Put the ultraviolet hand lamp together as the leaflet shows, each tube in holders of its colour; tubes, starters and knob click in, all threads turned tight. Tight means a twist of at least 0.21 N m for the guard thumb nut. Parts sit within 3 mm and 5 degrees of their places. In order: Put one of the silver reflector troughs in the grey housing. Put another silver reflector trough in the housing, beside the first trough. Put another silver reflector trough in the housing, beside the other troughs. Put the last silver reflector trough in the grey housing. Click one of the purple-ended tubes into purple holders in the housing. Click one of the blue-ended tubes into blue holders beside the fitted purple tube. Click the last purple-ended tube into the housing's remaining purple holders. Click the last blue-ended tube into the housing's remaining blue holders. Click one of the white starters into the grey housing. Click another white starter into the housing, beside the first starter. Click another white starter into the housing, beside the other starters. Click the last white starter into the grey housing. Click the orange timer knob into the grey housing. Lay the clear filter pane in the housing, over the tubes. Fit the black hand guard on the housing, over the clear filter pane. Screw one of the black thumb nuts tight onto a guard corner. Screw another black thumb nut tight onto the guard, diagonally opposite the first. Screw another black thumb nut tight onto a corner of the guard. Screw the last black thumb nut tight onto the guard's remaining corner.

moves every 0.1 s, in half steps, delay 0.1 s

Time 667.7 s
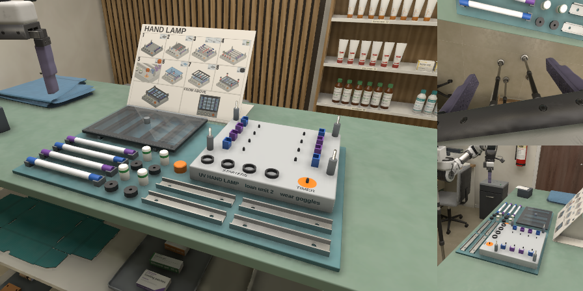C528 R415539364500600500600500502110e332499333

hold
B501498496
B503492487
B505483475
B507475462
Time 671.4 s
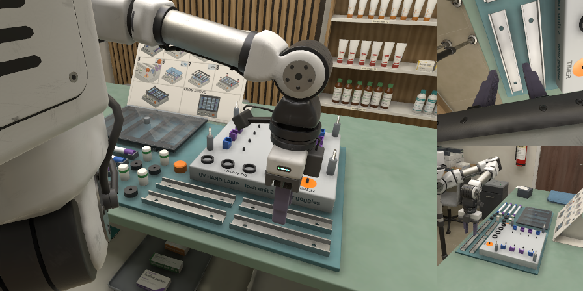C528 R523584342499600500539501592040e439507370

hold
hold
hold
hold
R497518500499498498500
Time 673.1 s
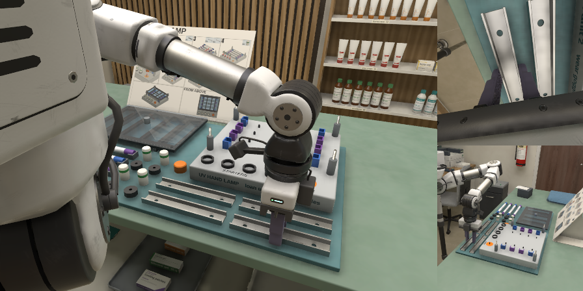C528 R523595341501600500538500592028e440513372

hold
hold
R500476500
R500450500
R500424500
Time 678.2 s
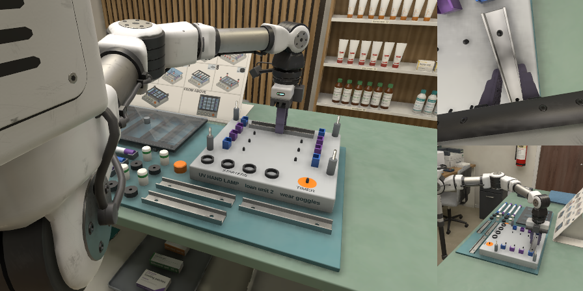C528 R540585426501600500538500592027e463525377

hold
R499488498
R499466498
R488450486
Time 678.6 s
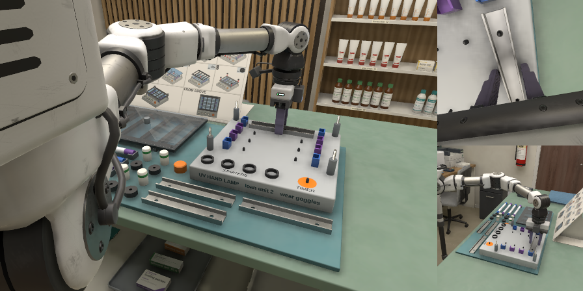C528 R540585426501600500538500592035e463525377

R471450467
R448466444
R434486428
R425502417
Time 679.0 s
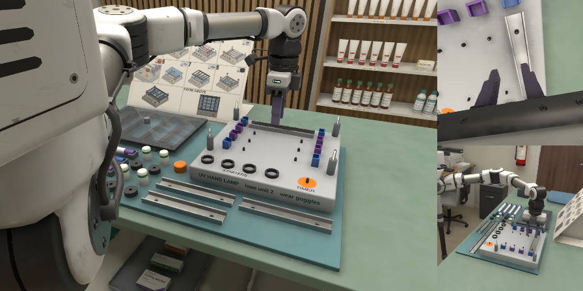C528 R534576419501600500538499592035e454519376

R423506413
R423504413498500501503
R423504413
R423506413
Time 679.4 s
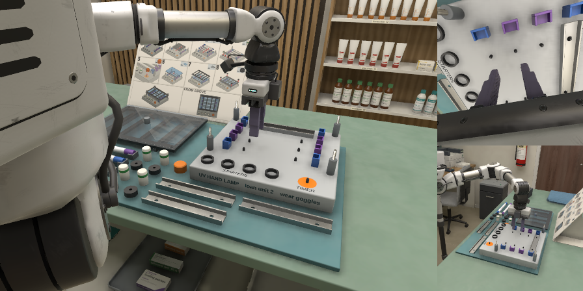C528 R518576402501600501538499592035e433516371

R423506413
R423506413
R423504413
R421506413
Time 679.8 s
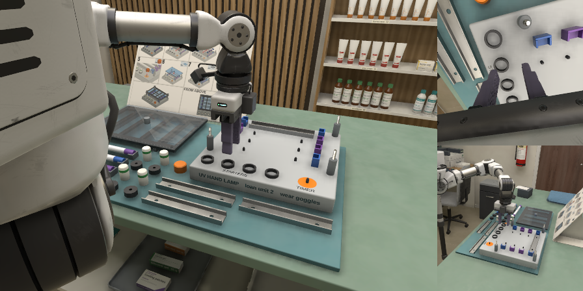C528 R503577384501600501538499592038e415515361

R422506414
R427510417
R435518426
R451530444497500500503
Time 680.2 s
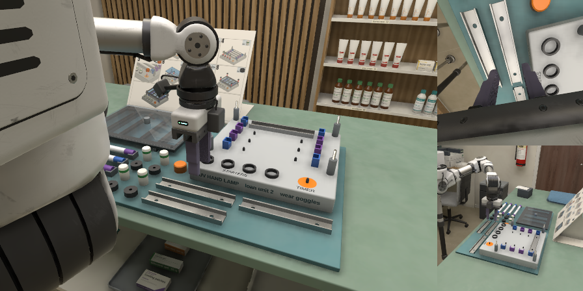C528 R487579367501600501538499592038e398514348

R472542468
R489538488
hold
hold
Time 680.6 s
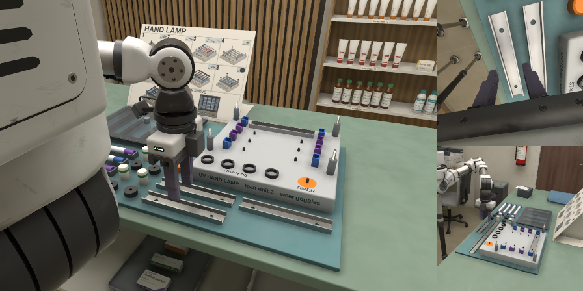C528 R480586359501600499538500592041e392518341

hold
R500500500
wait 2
R502518499
R502536499501500502500
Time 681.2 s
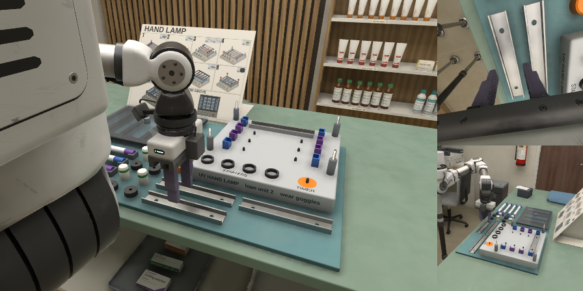C528 R480586359501600499538500592041e392518341

R502546499
R502540499
R500526500
hold
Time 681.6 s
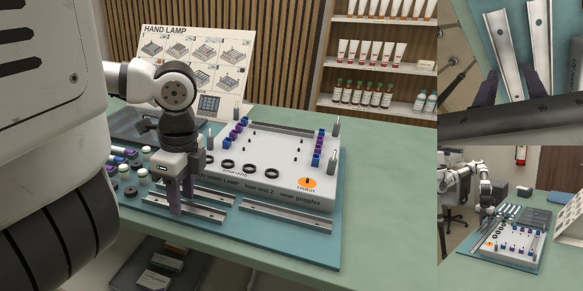C528 R481594359500600500538500592041e393521343

hold
R500498500500500500460
hold
hold
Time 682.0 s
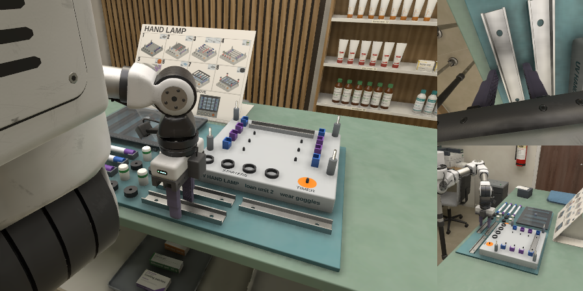C528 R480595359500600500538500592041e393522343

hold
hold
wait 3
R500478500
R500454500
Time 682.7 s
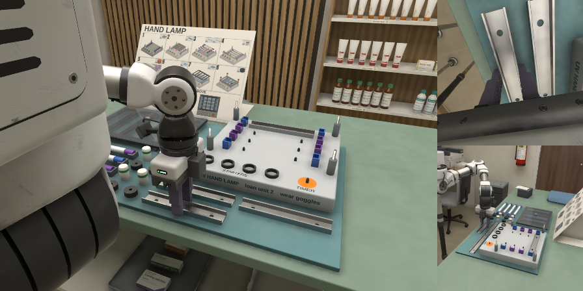C528 R480595359500600500538500592027e393522343

R500430500
R501416502
R504410505
R512414511
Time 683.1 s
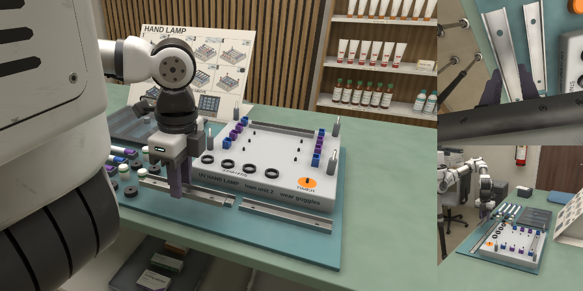C528 R480582359500600500538500592027e392515341

R532432533
R553454554
R569476570
R574492576
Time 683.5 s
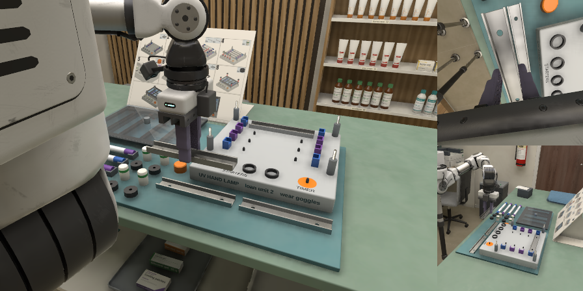C528 R486568365500600500538500592027e398508345

R577498579
R578500580
R580500582
R577500582
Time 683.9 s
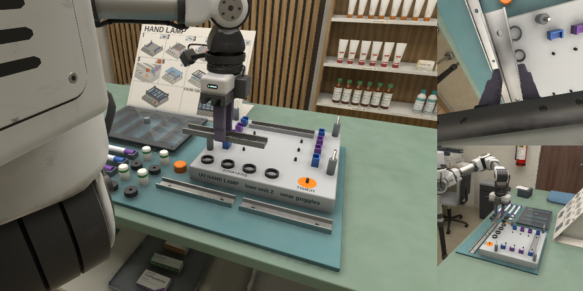C528 R502567381500600499538501592027e415507359

R577500582
R577500582
R578500580502500499500
R577502579
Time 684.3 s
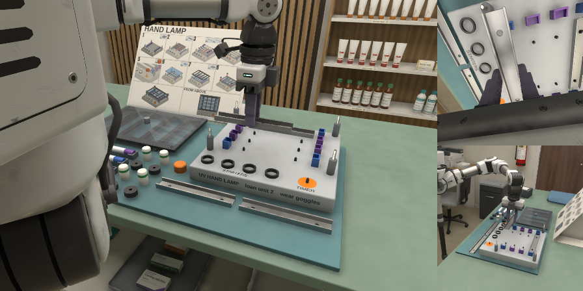C528 R518567398500600499538501592027e433509368

R569514573
R557530562
R537548542
R520560523
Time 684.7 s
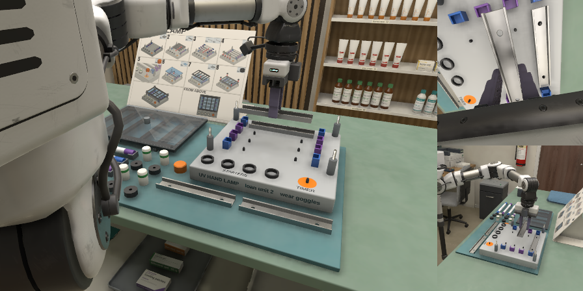C528 R533569412500600499539501592027e451513374

R505560509
R501550502
R498530501
hold
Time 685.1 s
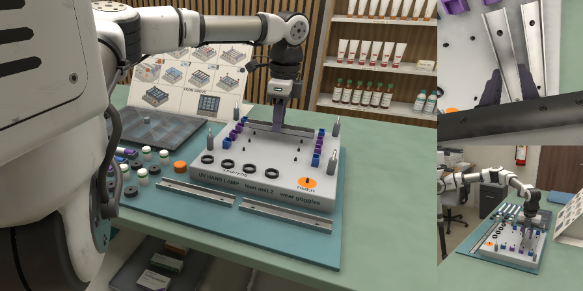C528 R535580415500600500538500592027e454519376

hold
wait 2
R502502499
R502504499
R502508499
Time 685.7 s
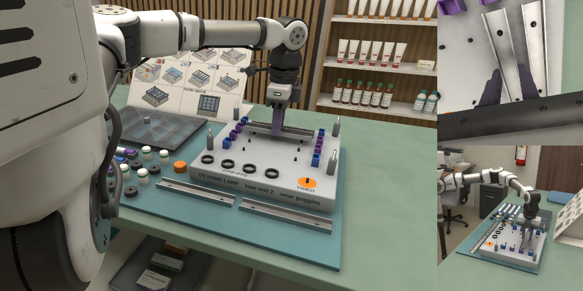C528 R535582415500600500538500592027e454520376

R500512500
R500516500
R500514500
R500508500
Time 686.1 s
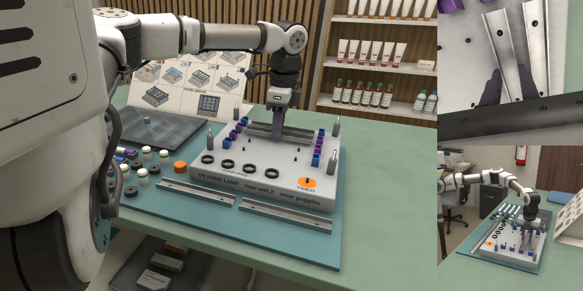C528 R535584415500600500538500592027e454521376

hold
R499502498
hold
hold
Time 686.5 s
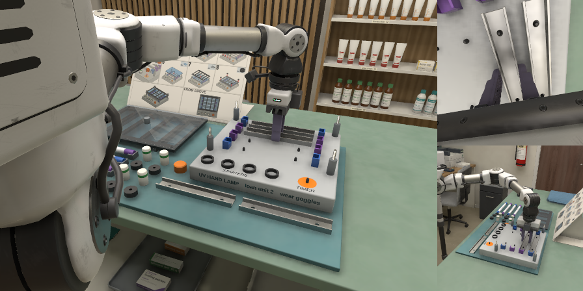C528 R535585415500600500539500592027e454521376

R500502500500500500510
R500502500500500500508
hold
hold
hold
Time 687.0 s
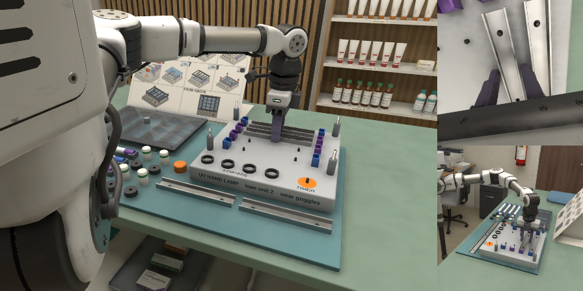C528 R535586415500600500539500592035e454521376

hold
R500496500
R500476500
R500456494500500500497
R495450470
R493458440
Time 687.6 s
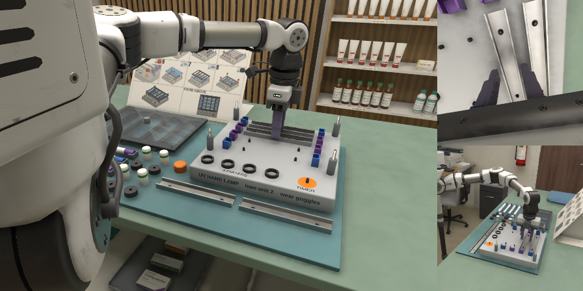C528 R535581414500600500539500592035e453519376

R489478414
R487496397499500498491
R485506388
R485506386498500501496
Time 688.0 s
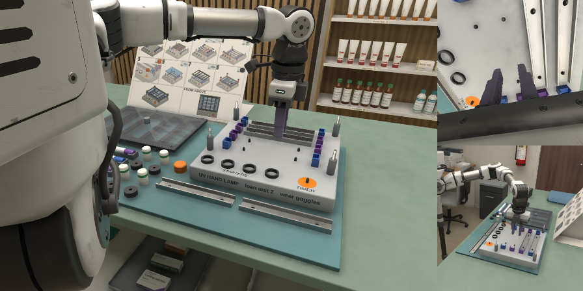C528 R533576398500600500539499592025e446514373

R486506384498500501500
R486506384497500500497
R485506386
R485508388500500500497
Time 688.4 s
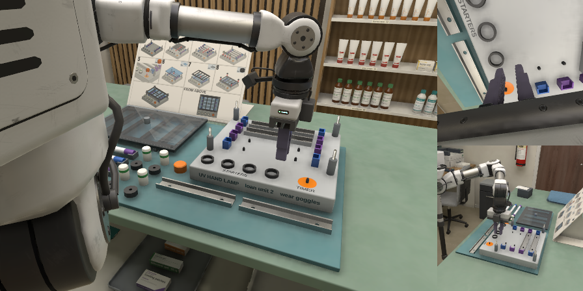C528 R530577375500600500539500592018e440511371

R487518397
R490526413e504508505
R494536444497500500500e507518508
R498542473
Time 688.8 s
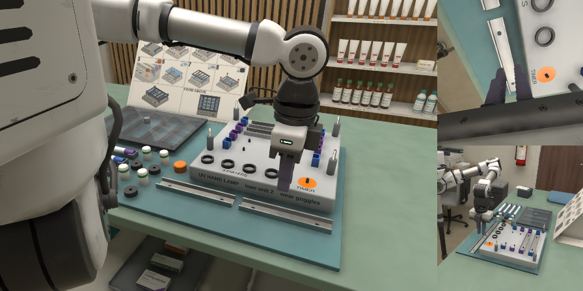C528 R527580354500600501539499592015e439509370

R499530493
hold
hold
hold
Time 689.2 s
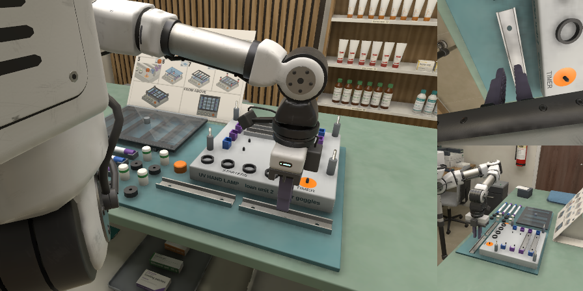C528 R527586350500600500539500592015e440512372

hold
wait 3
R501516502
R502534499
R502542499
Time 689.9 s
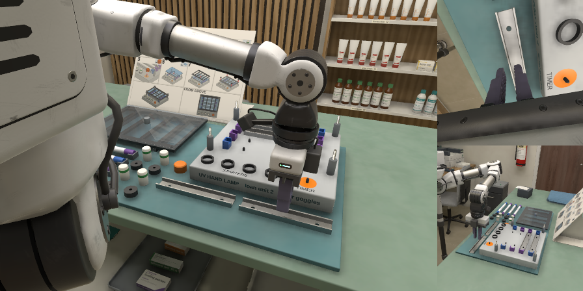C528 R527588351500600500539500592015e440513372

R500538500
R500524500
hold
hold
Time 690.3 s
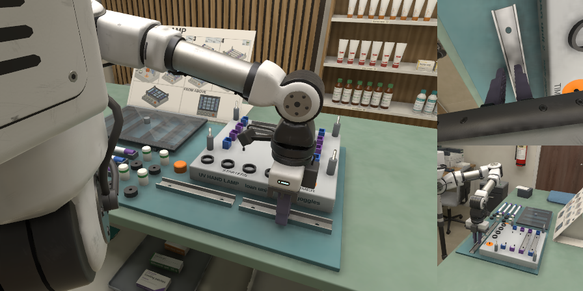C528 R527595351500600500539500592015e441516373

R500500500500500500485
hold
hold
hold
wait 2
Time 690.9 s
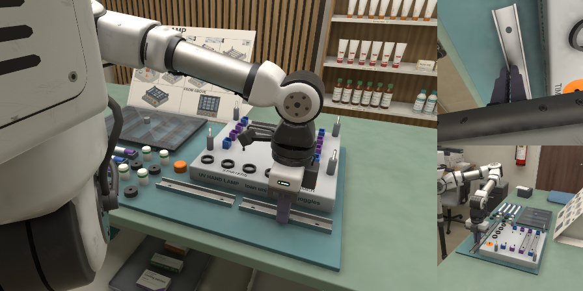C528 R527595350500600500539500592003e441516373

hold
hold
R500476500
R500450500
R498424501
